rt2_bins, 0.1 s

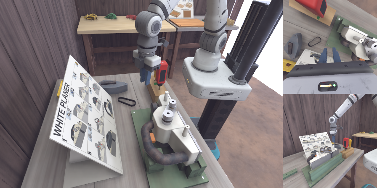R 429 321 177, -1 0 -100, -68 73 1, 18. Base. Camera 444 856 537, 0 -78 -63, -100 -3 4

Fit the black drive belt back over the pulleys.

0 134 122 121 128 127 162 214 128 128 128
